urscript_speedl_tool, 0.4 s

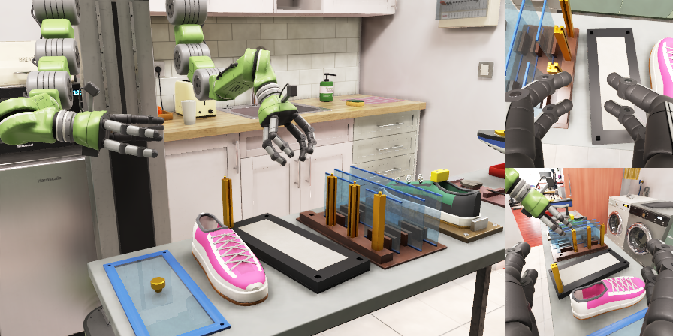R -197 174 883, 98 16 13, 13 0 -99, 126, tips 18 -74 147, 18 74 147, -18 74 147, -18 -74 147. L 94 251 1018, 34 77 -54, -84 -1 -54, 39, tips 19 27 146, 18 -27 146, -18 -27 146, -18 27 146. Base. Camera 448, -1 27 96, 100 2 0

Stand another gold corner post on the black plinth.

speedl(in_tool([0.000, -0.001, 0.001, 0.00, 0.00, 0.00]), a=5) # right
rq_move(0) # right
set_thumb([0.000, 0.000, 0.000]) # right
set_index([0.000, 0.000, 0.000]) # right
set_middle([0.000, 0.000, 0.000]) # right
set_ring([0.000, 0.000, 0.000]) # right
speedl(in_tool([0.018, -0.127, 0.104, -0.08, -0.01, 0.09]), a=5) # left
rq_move(176) # left
set_thumb([0.000, 0.000, 0.000]) # left
set_index([0.000, 0.000, 0.000]) # left
set_middle([0.000, 0.000, 0.000]) # left
set_ring([0.000, 0.000, 0.000]) # left
set_base([0.000, 0.000, 0.000])
